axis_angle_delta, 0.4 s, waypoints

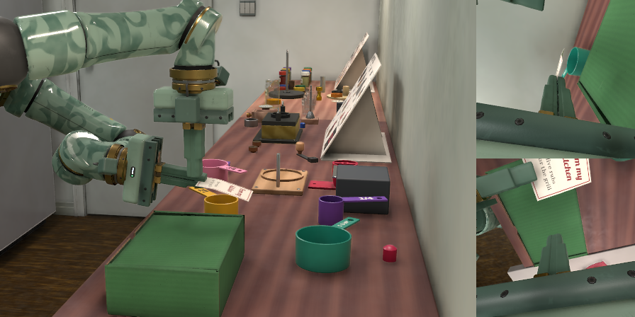R 576 -27 187, 0 -2 -100, 100 0 0, 0. L 557 64 143, 99 6 -14, -14 -2 -99, 0. Base. Camera 841 -965 438, -20 95 -24, 98 21 0

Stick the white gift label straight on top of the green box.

right position: 0.0 0.0 0.0; rotation: 0.72 -0.69 0.07 0.1
left position: -4.0 -8.7 -2.4; rotation: -0.22 0.97 0.07 1.6; gripper: 0.0
base: 0.0 0.0 0.0
